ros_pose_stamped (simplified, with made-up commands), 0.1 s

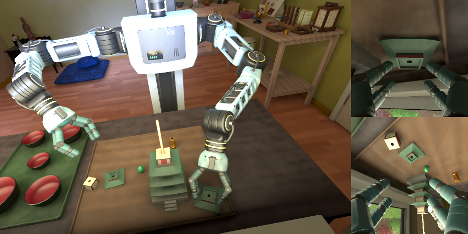R 500 -304 170, 36 50 -79, -82 58 0, 64, tips 18 -40 131, 19 40 131, -19 40 131, -19 -39 131. L 670 48 45, 55 -28 -79, 45 89 0, 53, tips 18 35 131, 19 -34 131, -19 -34 131, -19 34 131. Base. Camera 943 -47 567, -78 6 -62, 14 99 -8
right_pose: {position: {x: 0.5002, y: -0.3037, z: 0.1696}, orientation: {x: -0.436, y: 0.838, z: 0.149, w: 0.292}}
right_gripper: {position: 0.0640}
right_thumb: {thumb_x: 0.0181, thumb_y: -0.0400, thumb_z: 0.1313}
right_index: {index_x: 0.0186, index_y: 0.0402, index_z: 0.1312}
right_middle: {middle_x: -0.0186, middle_y: 0.0396, middle_z: 0.1309}
right_ring: {ring_x: -0.0186, ring_y: -0.0394, ring_z: 0.1307}
left_pose: {position: {x: 0.6698, y: 0.0476, z: 0.0445}, orientation: {x: 0.221, y: 0.919, z: -0.076, w: 0.318}}
left_gripper: {position: 0.0528}
left_thumb: {thumb_x: 0.0185, thumb_y: 0.0346, thumb_z: 0.1313}
left_index: {index_x: 0.0186, index_y: -0.0344, index_z: 0.1312}
left_middle: {middle_x: -0.0186, middle_y: -0.0339, middle_z: 0.1313}
left_ring: {ring_x: -0.0186, ring_y: 0.0340, ring_z: 0.1309}
base: {forward: 0.0000, left: 0.0000, turn_left: 0.000}

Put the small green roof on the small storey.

right_pose: {position: {x: 0.5003, y: -0.3038, z: 0.1695}, orientation: {x: -0.436, y: 0.838, z: 0.149, w: 0.292}}
right_gripper: {position: 0.0632}
right_thumb: {thumb_x: 0.0181, thumb_y: -0.0398, thumb_z: 0.1313}
right_index: {index_x: 0.0186, index_y: 0.0394, index_z: 0.1312}
right_middle: {middle_x: -0.0186, middle_y: 0.0391, middle_z: 0.1310}
right_ring: {ring_x: -0.0186, ring_y: -0.0393, ring_z: 0.1306}
left_pose: {position: {x: 0.6699, y: 0.0468, z: 0.0410}, orientation: {x: 0.221, y: 0.919, z: -0.075, w: 0.318}}
left_gripper: {position: 0.0534}
left_thumb: {thumb_x: 0.0185, thumb_y: 0.0344, thumb_z: 0.1313}
left_index: {index_x: 0.0186, index_y: -0.0347, index_z: 0.1313}
left_middle: {middle_x: -0.0186, middle_y: -0.0338, middle_z: 0.1314}
left_ring: {ring_x: -0.0186, ring_y: 0.0342, ring_z: 0.1307}
base: {forward: -0.0001, left: 0.0000, turn_left: 0.000}
